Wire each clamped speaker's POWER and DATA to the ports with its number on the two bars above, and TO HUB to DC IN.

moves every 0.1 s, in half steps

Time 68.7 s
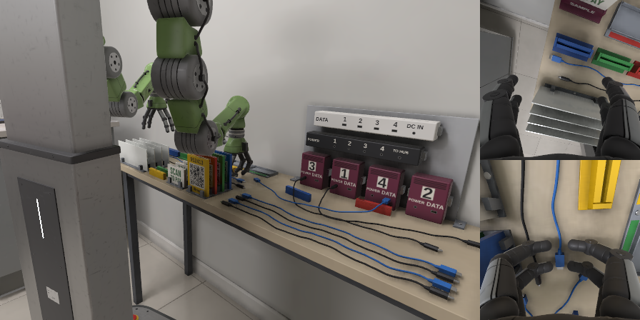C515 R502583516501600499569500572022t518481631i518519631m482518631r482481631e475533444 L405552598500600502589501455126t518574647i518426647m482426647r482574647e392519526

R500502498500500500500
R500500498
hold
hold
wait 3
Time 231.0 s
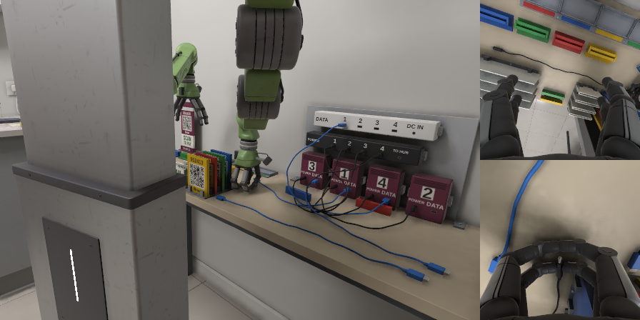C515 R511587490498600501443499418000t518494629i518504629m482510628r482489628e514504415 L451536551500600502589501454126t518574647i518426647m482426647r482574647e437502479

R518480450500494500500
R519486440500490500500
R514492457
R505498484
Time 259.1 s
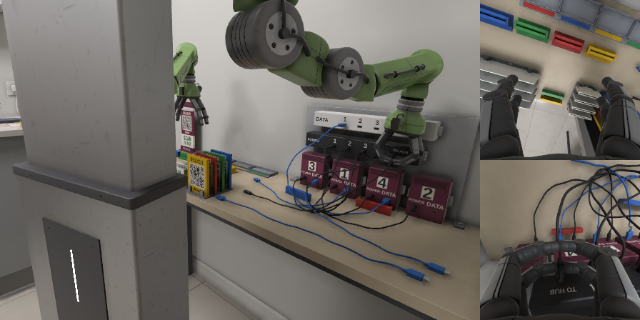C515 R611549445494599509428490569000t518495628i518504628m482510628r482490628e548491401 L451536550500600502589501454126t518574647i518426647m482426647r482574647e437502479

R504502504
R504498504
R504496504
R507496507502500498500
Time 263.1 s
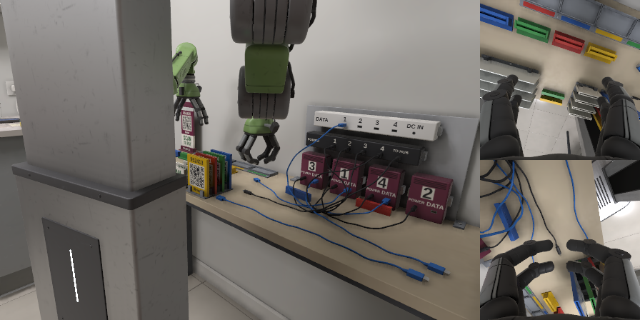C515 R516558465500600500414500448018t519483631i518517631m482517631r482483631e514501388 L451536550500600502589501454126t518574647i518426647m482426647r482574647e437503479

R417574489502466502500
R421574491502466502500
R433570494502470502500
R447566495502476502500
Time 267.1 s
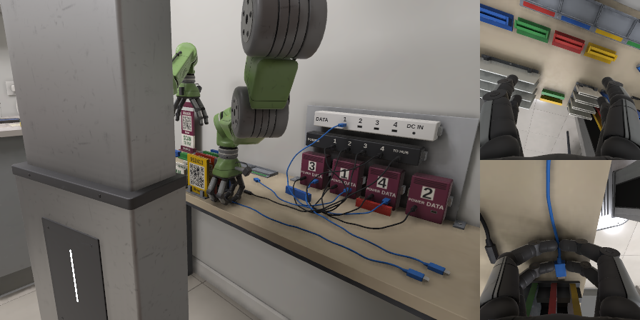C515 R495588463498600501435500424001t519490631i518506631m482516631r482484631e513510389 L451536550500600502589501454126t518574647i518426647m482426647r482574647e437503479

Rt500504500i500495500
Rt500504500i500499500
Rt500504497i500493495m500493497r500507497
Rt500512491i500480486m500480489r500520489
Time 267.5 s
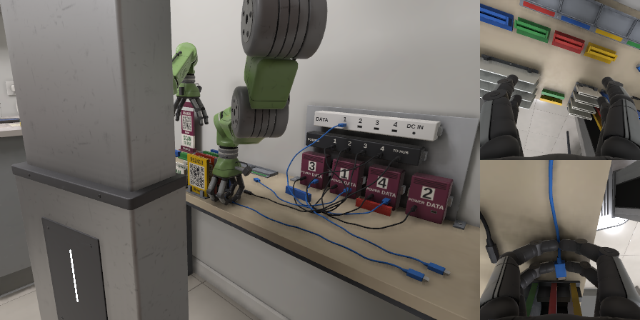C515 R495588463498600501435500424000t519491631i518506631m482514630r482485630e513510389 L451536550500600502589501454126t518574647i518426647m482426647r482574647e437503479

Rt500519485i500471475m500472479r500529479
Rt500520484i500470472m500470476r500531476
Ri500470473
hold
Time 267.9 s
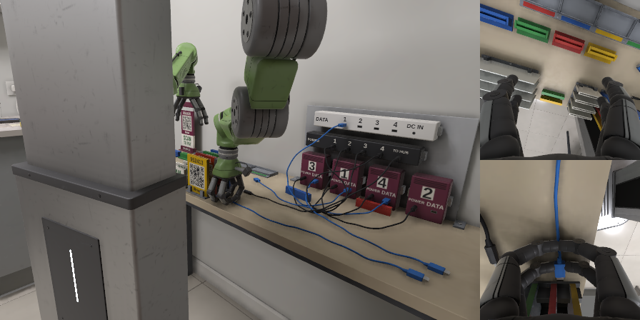C515 R495588463498600501435500424000t519494629i518502629m482513630r482485630e513510389 L451536550500600502589501454126t518574647i518426647m482426647r482574647e437503479

hold
Ri500473476
R502494498
R504470498500502500500
R510440499500506500500i500472475
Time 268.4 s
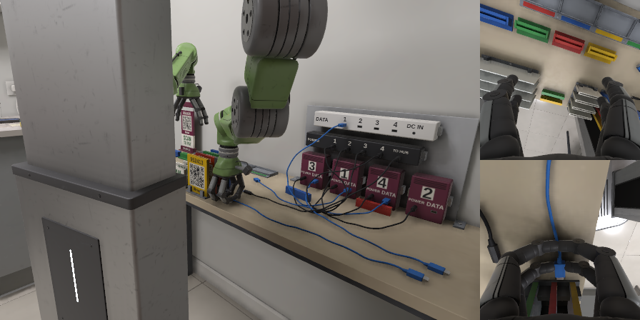C515 R495586463498600501435499424000t519494629i518503629m482513630r482485630e513509388 L451536550500600502589501454126t518574647i518426647m482426647r482574647e437503479

R534418499500522500500
R560410497500538500500
R578412497500548500500
R586414500498550498500
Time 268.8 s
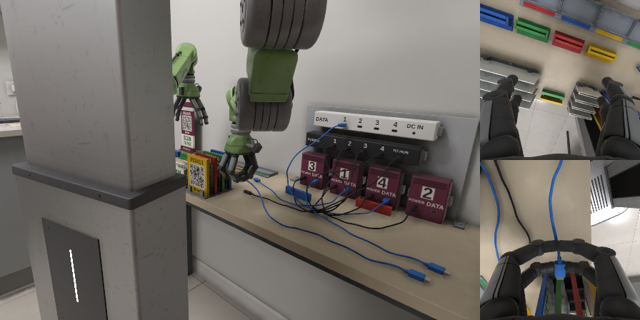C515 R506568463498600502419500442000t519494629i518503629m482513630r482485630e514505385 L451536550500600502589501454126t518574647i518426647m482426647r482574647e437503479

R590418500498552498500
R593420502498552498500
R593422502498552498500
R593422502500552498500
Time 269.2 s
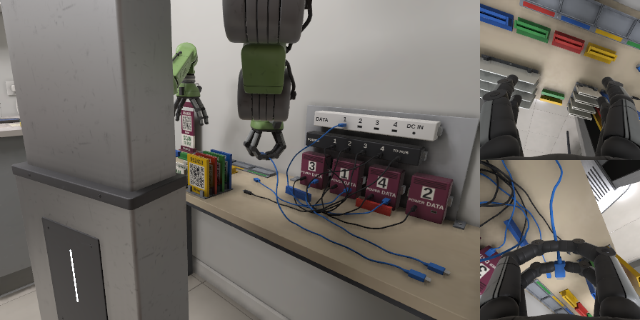C515 R526550464499600502403499476000t519494629i518503629m482513630r482485630e515501387 L451536550500600502589501454126t518574647i518426647m482426647r482574647e437503479

R594424500500552498500
R596424496498552500500
R597428487498554500500
R601434481500556498500
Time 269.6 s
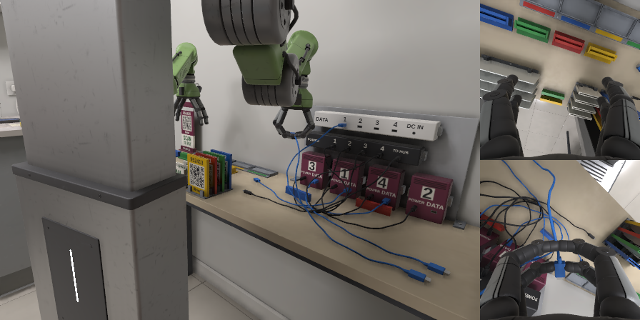C515 R546534463499600502401499515000t519494629i518503629m482513630r482485630e519494393 L451536550500600502589501454126t518574647i518426647m482426647r482574647e437503479

R604446471500556498500
R605456463498554498500
R607468467498556500500
R605482481502552502500
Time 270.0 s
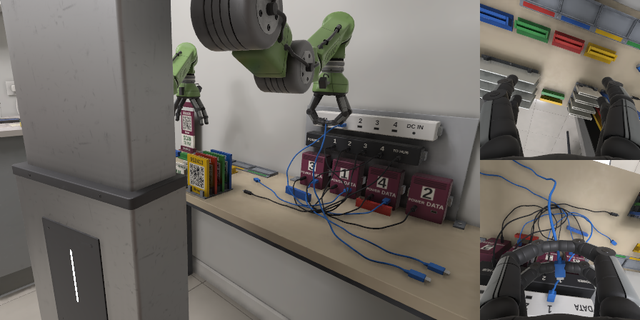C515 R569525457500600502416499554000t519494629i518503629m482513630r482485630e526488397 L451536550500600502589501454126t518574647i518426647m482426647r482574647e437503479

R593504508504536504500e553492535
R573520532506518505500e552496540
R549524538506508503500e541504535
R531520531
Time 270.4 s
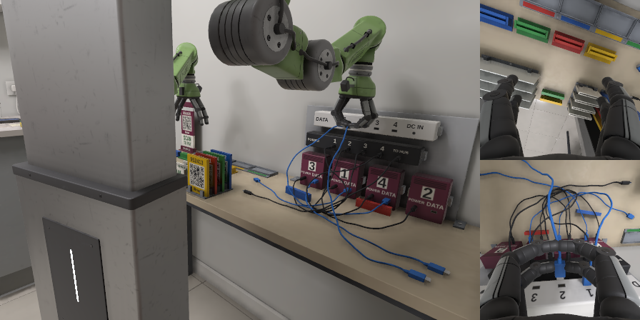C515 R585528462496600506427493568000t519494629i518503629m482513630r482485630e537487405 L451536550500600502589501454126t518574647i518426647m482426647r482574647e437503479

R512510517
R500502504
R498498498502498500500
hold
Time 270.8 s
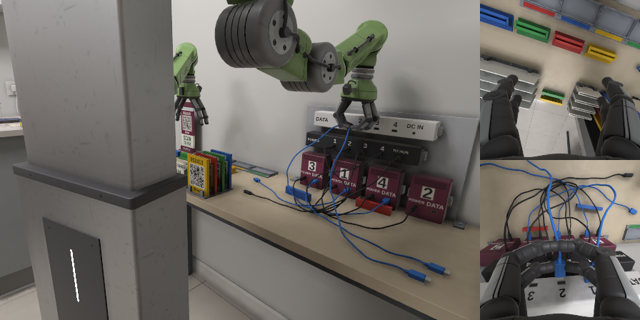C515 R587529464496600506427493568000t519494629i518503629m482513630r482485630e538488406 L451536550500600502589501454126t518574647i518426647m482426647r482574647e437503479

hold
hold
hold
hold
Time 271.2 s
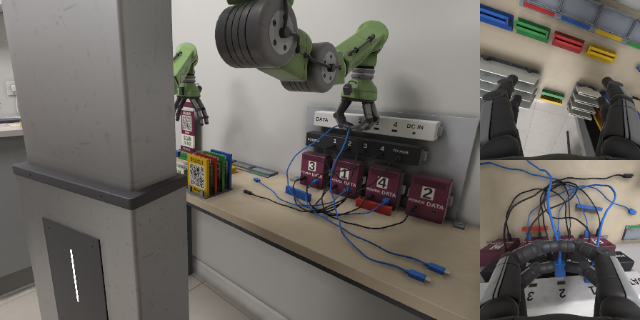C515 R587529465496600507427493568000t519494629i518503629m482513630r482485630e538488406 L451536550500600502589501454126t518574647i518426647m482426647r482574647e437503479

R496500498
hold
hold
R500498498
hold
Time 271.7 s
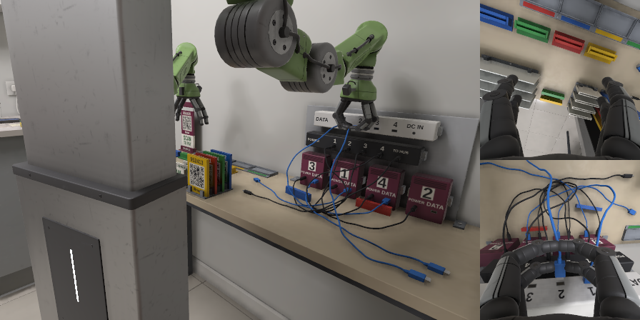C515 R587529465496600507427493568000t519494629i518503629m482513630r482485630e538488406 L451536550500600502589501454126t518574647i518426647m482426647r482574647e437503479

R502496500
R506494505
R509496507
R507500507
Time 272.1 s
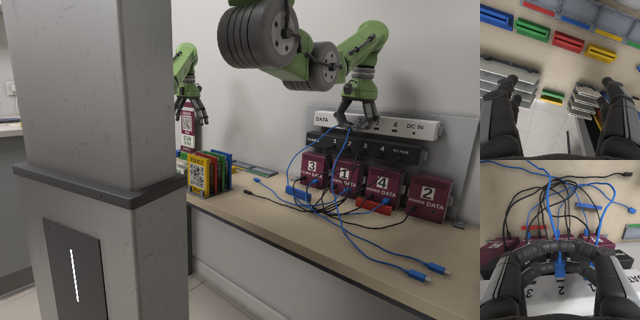C515 R588529466496600506427493568000t519494629i518503629m482513630r482485630e539488408 L451536550500600502589501454126t518574647i518426647m482426647r482574647e437503479

R505502506
R504504504
R504500502
R504498502502500498500
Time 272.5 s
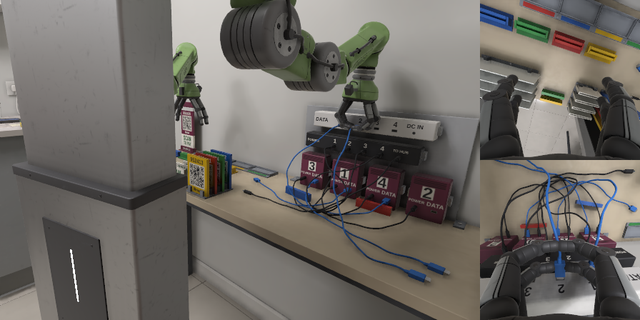C515 R589529467496600507427492568000t519494629i518503629m482513630r482485630e540488409 L451536550500600502589501454126t518574647i518426647m482426647r482574647e437503479

R506498505
R509496507502502498500
R511494509
R513494513502500498500m500470476
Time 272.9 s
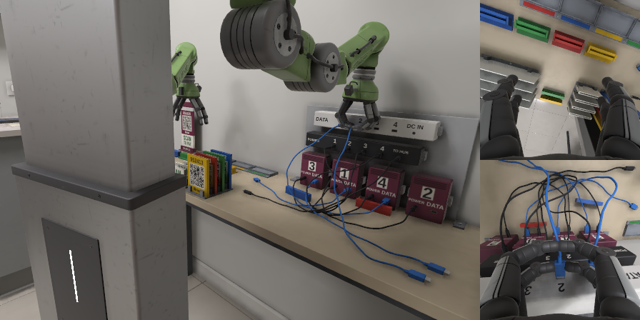C515 R589529468497600508427493568000t519494629i518503629m482513630r482486630e541488409 L451535550500600503589501454126t518574647i518426647m482426647r482574647e437503479

R517494515r500531476
R518496517
R518494517
hold
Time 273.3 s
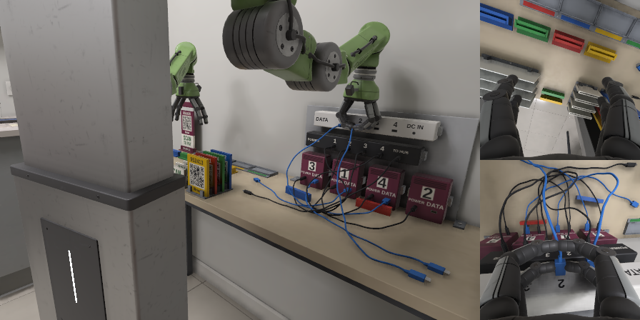C515 R591529469497600508427493568000t519493630i518503630m482514630r482486630e542488411 L451535550500600503589501454126t518574647i518426647m482426647r482574647e437503479

Rt499519484
hold
Ri500471473
hold
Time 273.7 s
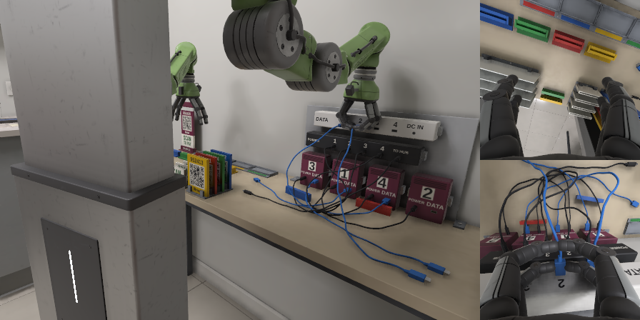C515 R591529469498600508427493568000t518493630i518503630m482513630r482486630e542488411 L451535550500600503589501454126t518574647i518426647m482426647r482574647e437503479

hold
hold
hold
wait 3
R506494505t501518486i500473476m500471478r500529478
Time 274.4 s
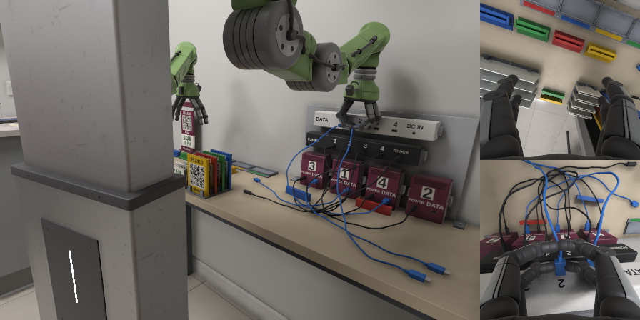C515 R591529469498600508427493568000t518493630i518503630m482513630r482486630e542488411 L451535550500600503589501454126t518574647i518426647m482426647r482574647e437503479

R502494500t501508493i500486487m500482488r500519488
R498494498t500495499i500506497m500497497r500503497
R498494498t500489501i500515500m500505500r500496500
R498494498t500490501i500516500m500506500r500495500
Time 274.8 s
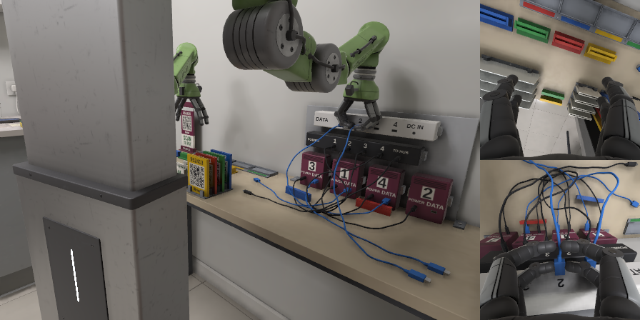C515 R591529469498600508427493568011t518485630i518512629m482516630r482483630e541488410 L451536551500600502589501454126t518574647i518426647m482426647r482574647e437503479

R495490494i500512502m500506500
R486474483498500498500t500498500i500504501m500503501r500498501
R477458468494502497500m500500501
R469468440492514497500m500499500r500501500
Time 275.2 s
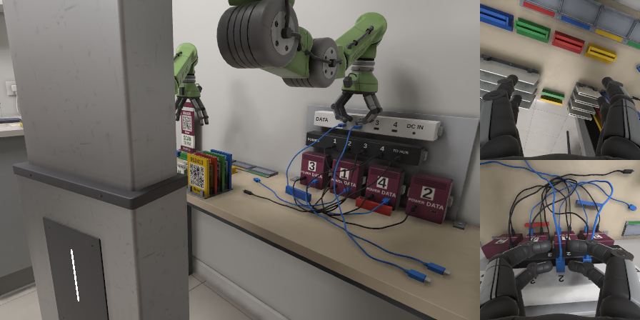C515 R588524466499600506427495568023t518481630i518519630m482520631r482480631e539486408 L451536550500600502589501454126t518574647i518426647m482426647r482574647e437503479

R466492415490528497500r500501500
R477522400492542499500
R493546398496550500500
R505560401498552502500e465534447
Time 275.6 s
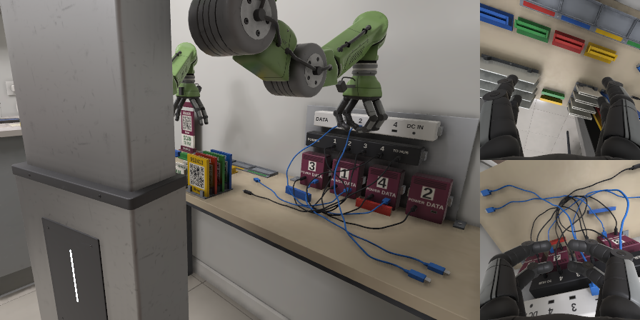C515 R584529444502600502453499588022t518481630i518519631m482519630r482481631e529490395 L451536550500600502589501454126t518574647i518426647m482426647r482574647e437503479

R512566405498550502500e466530455
R514566406498550500500
R514566408498550500500
R514566408498548500500
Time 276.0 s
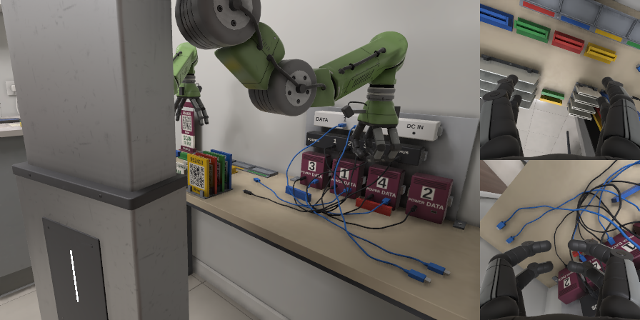C515 R588543424502600501489499599022t518481630i518519631m482519630r482481631e522498386 L451536550500600502589501454126t518574647i518426647m482426647r482574647e437503479

R512568409498548500500
R512566409500548498500
R510566409500548498500
R506564409498548500500
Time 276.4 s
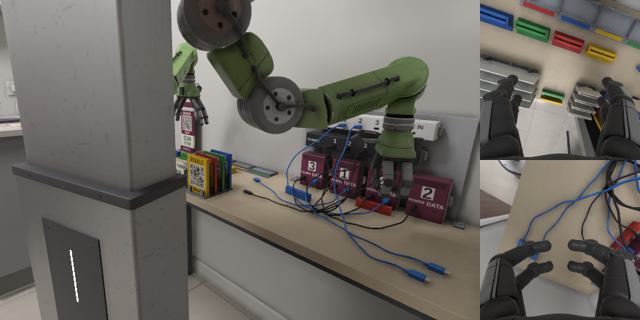C515 R590556407502600501521499598022t518481630i518519631m482519630r482481631e516505382 L451536550500600502589501454126t518574647i518426647m482426647r482574647e437503479

R500564408498548500500
R496564408498548498500
R492564410498548498500
R491562422500542500500
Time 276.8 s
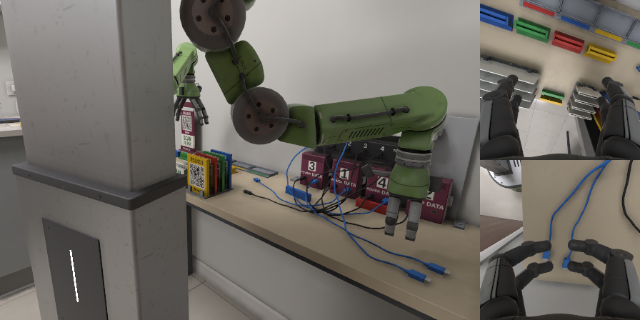C515 R589572385501600500557500582022t518481630i518519631m482519630r482481631e512510381 L451536550500600502589501454126t518574647i518426647m482426647r482574647e437503479

R493558438500532500500
R495550462498520498500
R496540480498510498500
R499522492
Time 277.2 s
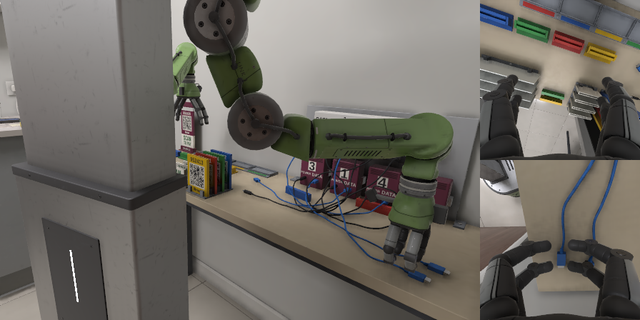C515 R588582378501600499568500573022t518481630i518519631m482519630r482481631e511512382 L451536550500600502589501454126t518574647i518426647m482426647r482574647e437503479

R500508496
hold
hold
hold
R500510502500506500500t500498500i500502500m500503500r500497500
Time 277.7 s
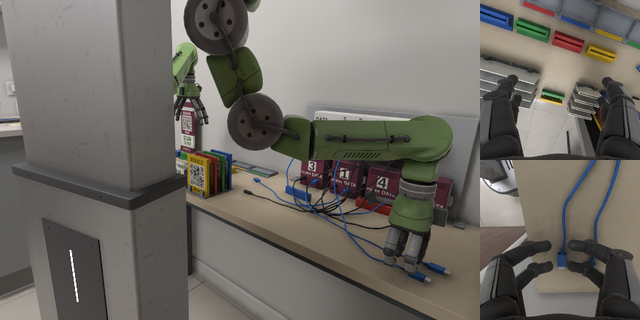C515 R589583378502600499568500574022t518481630i518519631m482519630r482481631e511512382 L451536550500600502589501454126t518574647i518426647m482426647r482574647e437503479

R503520506500512502500
R502522504i500502500m500502500r500498500
R502516500
R500514498
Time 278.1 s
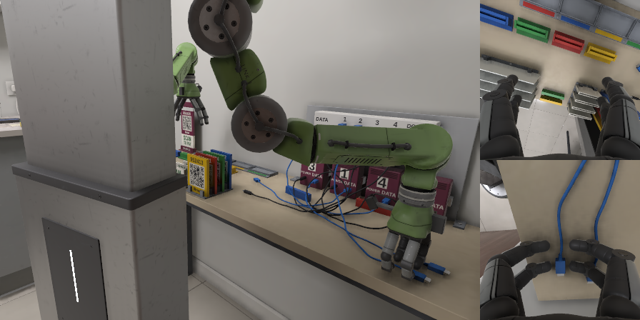C515 R589586379501600499572500570026t518479630i518521631m482521630r482479631e512513381 L451536550500600502589501454126t518574647i518426647m482426647r482574647e437503479

R500510498
R500504498
R498502498
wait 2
Rt500506500i500495500m500495500r500505500
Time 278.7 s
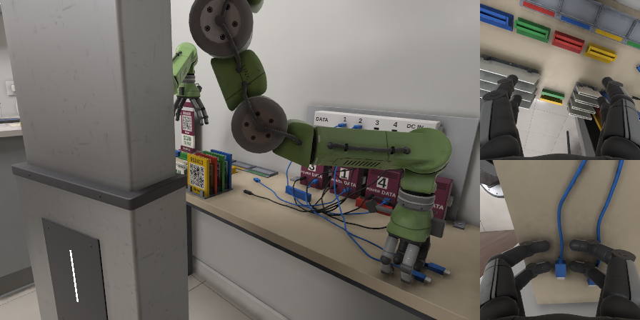C515 R589588379501600499571500570026t518479630i518521630m482521630r482479631e512514381 L451536550500600502589501454126t518574647i518426647m482426647r482574647e437503479

hold
Rm500495500r500505500
Rt500502500i500496500m500495500r500505500
Rt500502500i500496500m500495500r500505500
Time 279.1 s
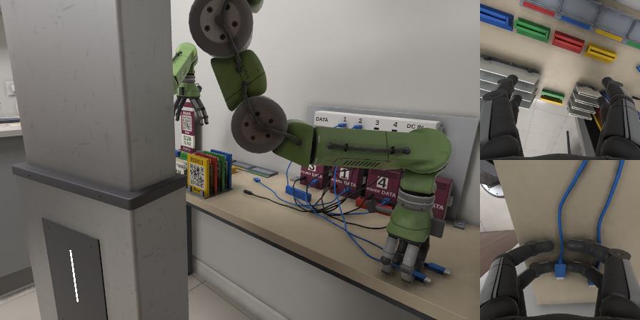C515 R589588379501600499571500570015t518485630i518516630m482516630r482484631e512514381 L451536550500600502589501454126t518574647i518426647m482426647r482574647e437503479

Ri500496500m500500501r500500501
Rt500503501i500496501m500501500r500499500
Rt500503501i500496501
R500502498500500500500t500504501i500495501
